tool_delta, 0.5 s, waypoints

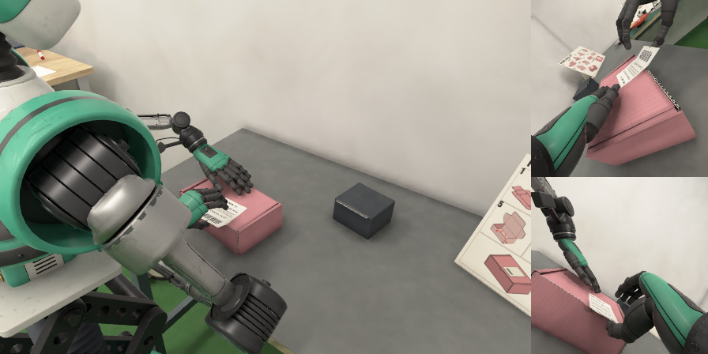R -129 615 756, 54 64 55, 44 -77 47, 44, tips 15 12 123, 21 72 125, 4 72 125, -12 72 122, -28 73 110. L -131 685 929, 18 98 -10, -78 21 59, 30, tips 55 -104 74, 27 -143 97, 5 -154 101, -18 -145 98, -40 -123 85. Base. Camera 1510, 0 56 83, 100 0 0

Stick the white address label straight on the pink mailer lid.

R469486540525501500495t498506501i500500500m500500500r500501500l500502500 L499504505497501499485t500500500i499501501m497509510r500501502l500500500 B500500500
